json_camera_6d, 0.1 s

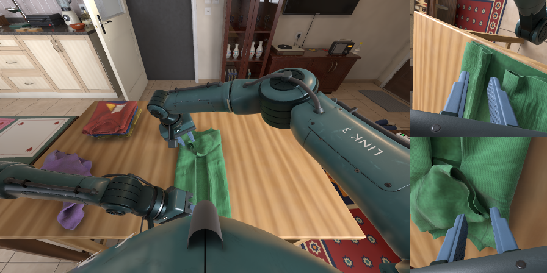R -69 16 587, 24 50 83, -91 41 2, 30. L -8 213 402, 76 46 47, -65 53 53, 25. Base. Head 0 45. Camera 1280, 0 -71 -71
{"right": {"position": [-0.069, 0.016, 0.587], "rotation": [0.329, 0.766, -0.553, -0.913, 0.408, 0.022], "gripper": 0.030}, "left": {"position": [-0.008, 0.213, 0.402], "rotation": [0.005, 0.711, -0.704, -0.655, 0.534, 0.535], "gripper": 0.025}, "base": [0.000, 0.000, 0.000], "head": [0.000, 0.787]}

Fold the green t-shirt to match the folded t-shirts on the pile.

{"right": {"position": [-0.061, 0.005, 0.578], "rotation": [0.255, 0.776, -0.576, -0.944, 0.328, 0.024], "gripper": 0.030}, "left": {"position": [-0.012, 0.205, 0.398], "rotation": [0.014, 0.705, -0.709, -0.712, 0.505, 0.488], "gripper": 0.025}, "base": [0.000, 0.000, 0.000], "head": [0.000, 0.787]}
